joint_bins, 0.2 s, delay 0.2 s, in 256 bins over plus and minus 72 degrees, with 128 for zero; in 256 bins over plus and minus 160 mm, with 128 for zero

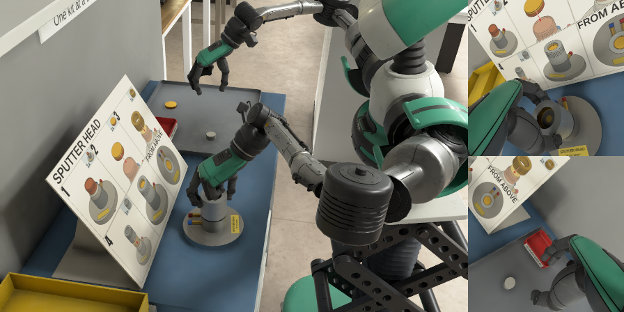R joints 125 76 -106 121 -99 63 -147, 494 -249 1012, 1 0 -100, 96 26 0, 50, tips 15 14 124, 23 79 125, 6 79 125, -10 40 66, -22 39 60. L joints 119 52 -109 130 60 -83 99, 460 143 947, 0 -1 -100, -95 -30 0, 52, tips 16 -13 124, 24 -80 125, 6 -80 125, -10 -42 56, -22 -42 51. Torso joints 221. Base. Camera 417 956 1643, 0 -81 -58, -100 -3 3

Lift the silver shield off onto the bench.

127 128 128 128 127 127 128 134 128 128 128 128 128 128 128 128 128 128 128 128 128 128 128 129 114 124 112 149 117 162 98 128 128 128 128 128 128 128 128 128 128 128 128 128 128 128 131 128 128 128
